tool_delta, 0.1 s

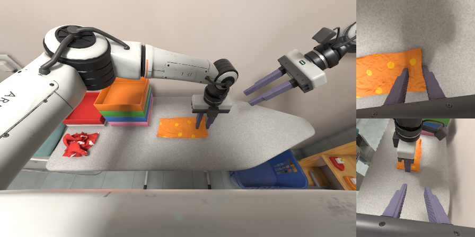R 267 313 317, -64 77 0, 0 0 100, 42. L 108 449 278, -4 100 0, 100 4 3, 34. Base. Head 0 55. Camera 1342, 0 82 58, 100 0 0

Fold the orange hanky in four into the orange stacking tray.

R500500500 L499496504502500501494 B500500500 E500500
